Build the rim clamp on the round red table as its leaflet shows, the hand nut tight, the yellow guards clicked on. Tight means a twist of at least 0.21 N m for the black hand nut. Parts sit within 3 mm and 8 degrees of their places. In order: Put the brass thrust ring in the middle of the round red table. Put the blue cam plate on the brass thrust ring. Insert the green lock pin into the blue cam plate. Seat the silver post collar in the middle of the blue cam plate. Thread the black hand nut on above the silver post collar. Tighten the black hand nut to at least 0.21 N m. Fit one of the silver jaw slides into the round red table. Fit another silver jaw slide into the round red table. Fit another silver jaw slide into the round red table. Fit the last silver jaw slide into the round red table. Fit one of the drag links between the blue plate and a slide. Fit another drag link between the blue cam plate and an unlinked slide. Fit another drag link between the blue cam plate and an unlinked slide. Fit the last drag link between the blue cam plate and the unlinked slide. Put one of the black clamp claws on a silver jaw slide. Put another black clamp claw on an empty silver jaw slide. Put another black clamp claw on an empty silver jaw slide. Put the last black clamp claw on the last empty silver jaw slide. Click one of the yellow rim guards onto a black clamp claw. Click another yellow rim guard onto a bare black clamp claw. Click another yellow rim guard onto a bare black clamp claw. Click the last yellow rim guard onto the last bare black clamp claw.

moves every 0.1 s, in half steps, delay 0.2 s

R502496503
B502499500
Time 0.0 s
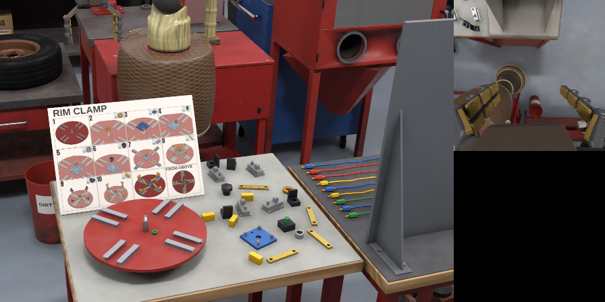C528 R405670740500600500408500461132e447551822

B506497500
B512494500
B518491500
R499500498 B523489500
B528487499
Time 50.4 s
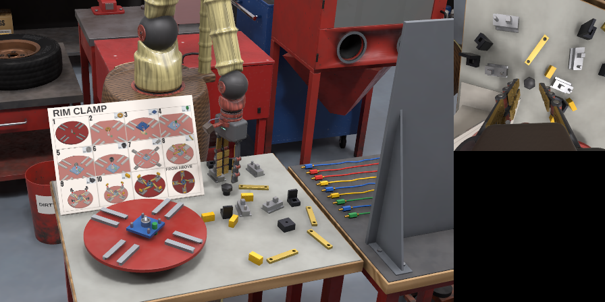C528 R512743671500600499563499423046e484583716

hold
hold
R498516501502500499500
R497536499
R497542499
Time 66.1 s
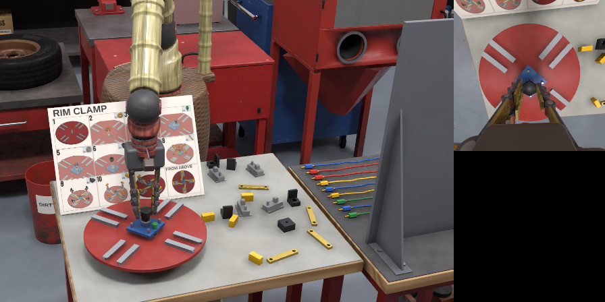C528 R458730600500600499596501528030e455597685

hold
hold
R501496502
hold
Re502500489
hold
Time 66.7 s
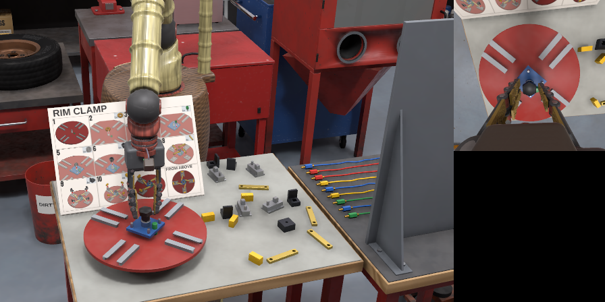C528 R458729600500600499596500528042e455597685

hold
hold
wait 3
R501494504
hold
hold
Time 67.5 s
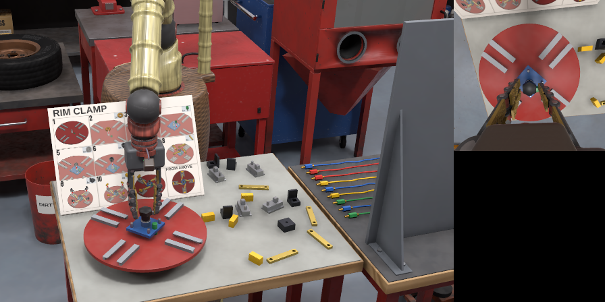C528 R458730600500600499596500528042e455596685

hold
R501496502500452500500
R500496500500404500500
R500496500498386501500
R501498502498386501500
R501496502500386500500
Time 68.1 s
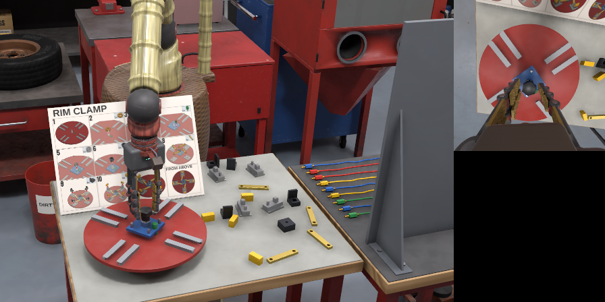C528 R458729600500600500580500560042e455596685

R501496502500384500500
R499496503500384500500
R499496503500386500500
R501496502500386500500
R501496502498386501500
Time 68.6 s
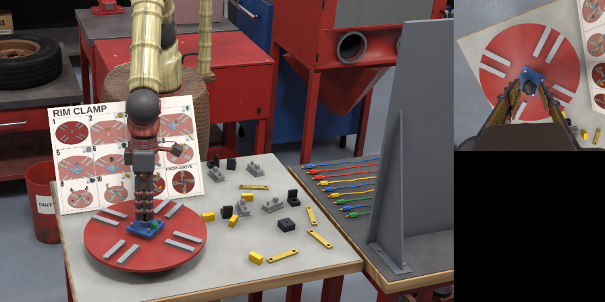C528 R458729600500600499484501599042e455596685

R501496502498386501500
R502496503500386500500
R502496503501386502500
R499496503498386501500
R501496502498384501500
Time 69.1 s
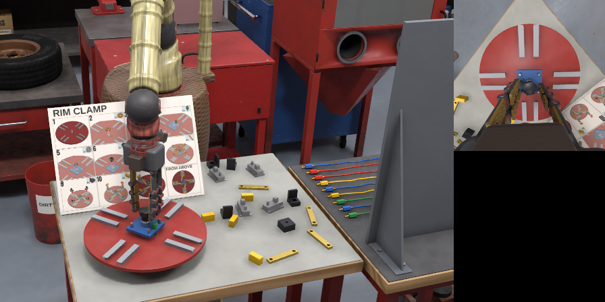C528 R458729600500600499405501532042e455597685

R502496503500384500500
R502496503500386500500
R501498502498386501500
R501498504498386501500
R501496504500386500500
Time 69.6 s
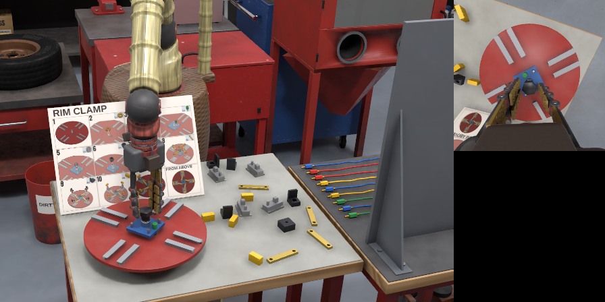C528 R458729600500600500428500430042e455597685

R502494503500386500500
R501496502498386501500
R499496503498386501500
R501496504498394501482
R501496504500434500500
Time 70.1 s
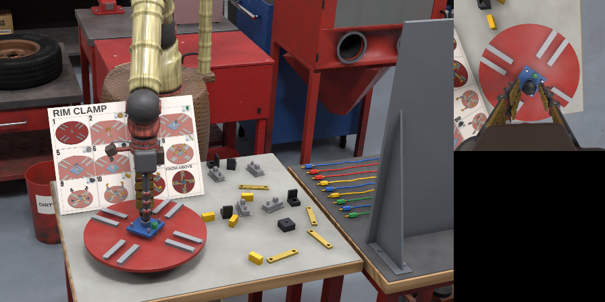C528 R458729600500600499529499404042e455597685

R502496503500476500500
hold
hold
hold
hold
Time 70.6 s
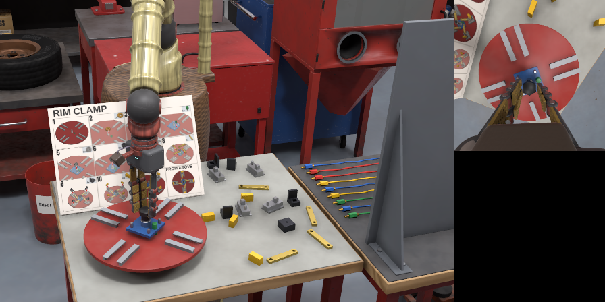C528 R458729600500600499572500431031e455597685

R501496504500500500493
R501496504500500500504
hold
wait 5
R501496502500548500500
R501496502500598500500
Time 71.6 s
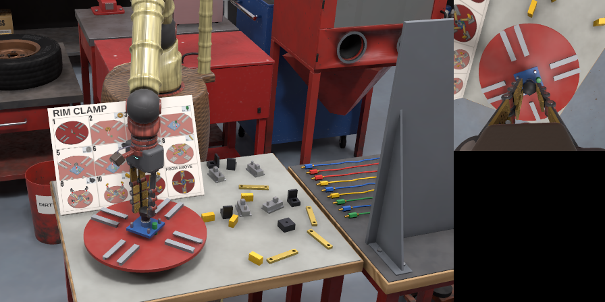C528 R458729600500600499572500431030e455596685

R501496502500614500500
R501496502500614500500
R501496502500614500500
R501496502499614498500
R501496502499616498500
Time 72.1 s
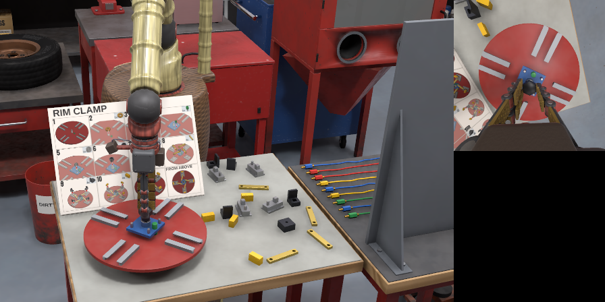C528 R458729600499600499490499400030e455597685

R499496503499616498500
R499496503499614498500
R499496503499614498500
R499496503499616498500
R499496503499616498500
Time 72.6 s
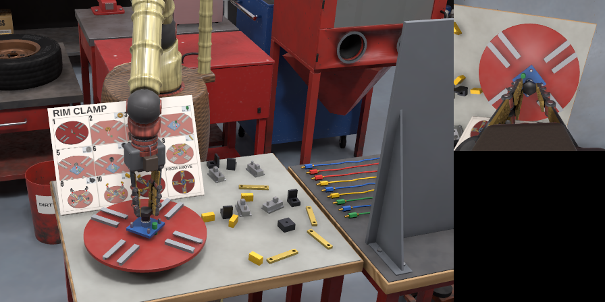C528 R458729600500600499407499463030e455597685

R499496503499614498500
R499496503499614498500
R499496503499614498500
R499496503499614498500
R499496503499616498500
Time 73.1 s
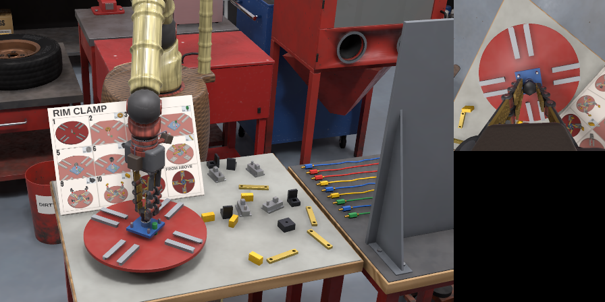C528 R458729600499600499424500565030e455597685

R499496503499616498500
R499496503499614498500
R501496504499614498500
R501496504499616498500
R501496504500616500500
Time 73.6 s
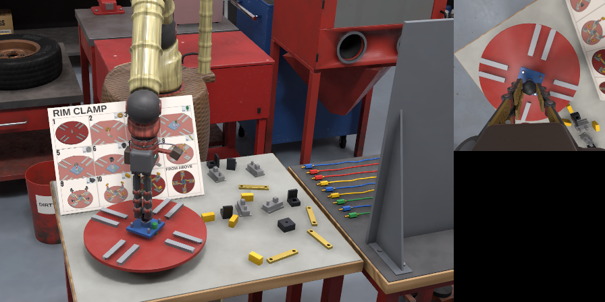C528 R458729600500600500523500597030e455597685

R501496504500614500500
R501496504500606500512
R501496504500566500500
R501496504500524500500
hold
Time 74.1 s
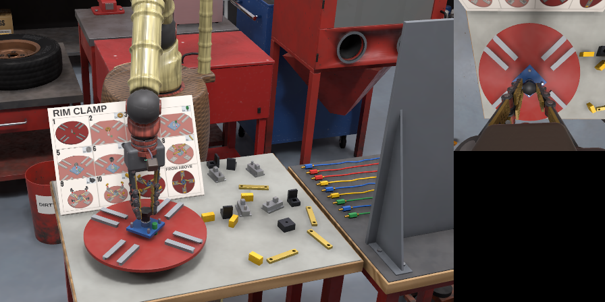C528 R458730600500600499595500531030e455597685

hold
hold
hold
R501498502
hold
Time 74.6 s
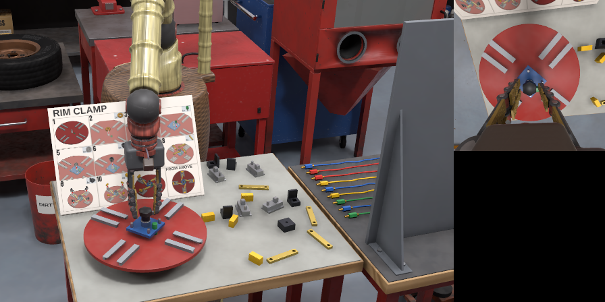C528 R458729600500600499596500527042e455597685

hold
hold
R501496502500450500500
R501496502500402500500
R501496502498386501500
R501496502498386501500
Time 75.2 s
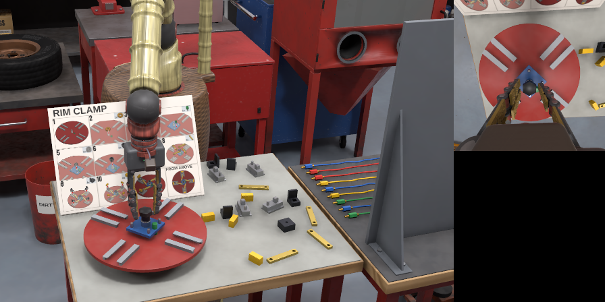C528 R458730600500600500591500541042e455597685

R499496503500386500500
R499496503500386500500
R501496502500386500500
R501496502500386500500
R501496502500386500500
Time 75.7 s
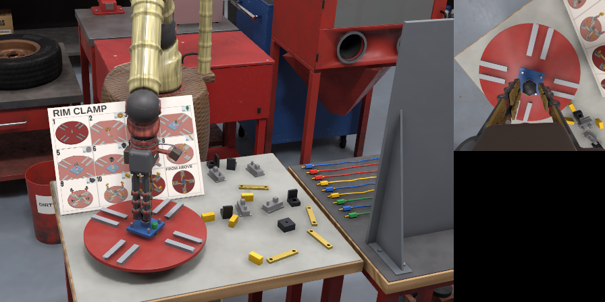C528 R458730600500600499506501600042e455597685

R501496502498386501500
R501496502498384501500
R501496504498384501500
R501496504500386500500
R501496502501386502500
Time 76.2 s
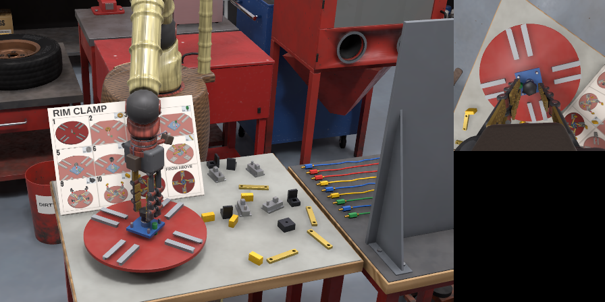C528 R458730599500600499414501551042e455597685

R501498502499386503500
R502498503498386501500
R502496503500386500500
R502494503500386500500
R502496503500386500500
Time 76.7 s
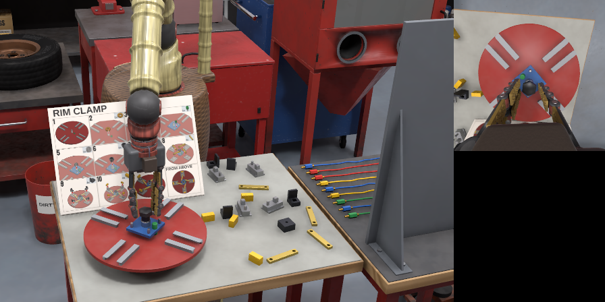C528 R458730599500600499415499448042e455597685

R502496503498386501500
R499496503498384501500
R501496504500384500500
R501498504500386500500
R499498503498394501482
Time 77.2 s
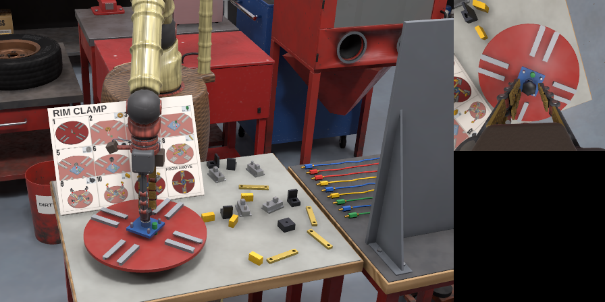C528 R458729600500600499507499400042e455597685

R499496503498434501500
R502494503500478500500
hold
R501496502500500500500
hold
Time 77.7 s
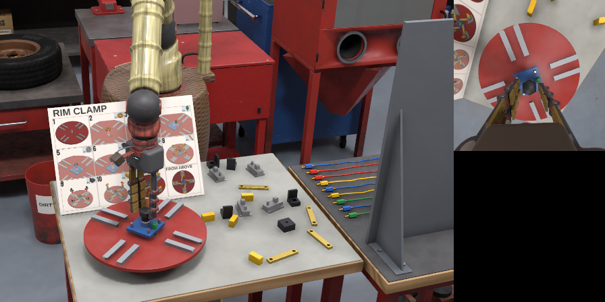C528 R458729600500600499572500431042e455597685

hold
hold
hold
R502496503500500500493
R502496503500500500504
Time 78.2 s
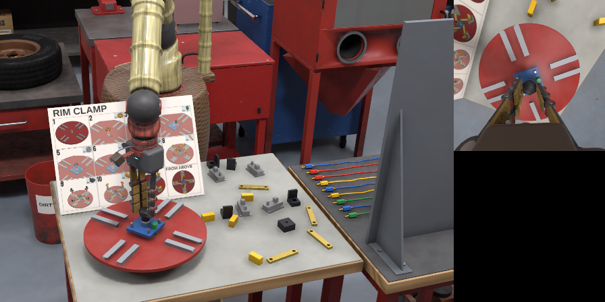C528 R458729600500600500572500431030e455597685

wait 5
R501496502500548500500
R501496502500598500500
R501498502499614498500
R501498502499614498500
R501498502500614500500
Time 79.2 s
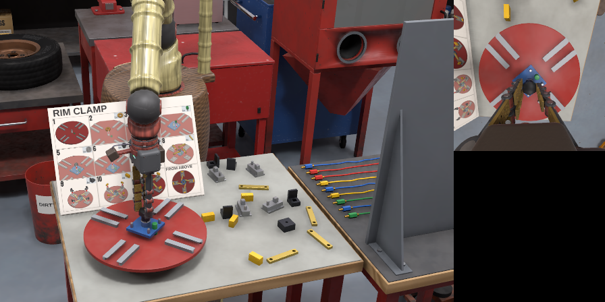C528 R458729600500600500533500405030e455597685

R501498502500614500500
R501498502499614498500
R501498502499614498500
R500498500499616498500
R500498500499616498500
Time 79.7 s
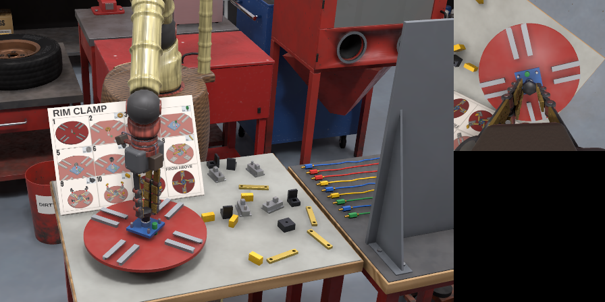C528 R458730600500600500432500427030e455597685

R500498500500614500500
R500498500499614498500
R500498500499614498500
R498498501499614498500
R499498503499616498500
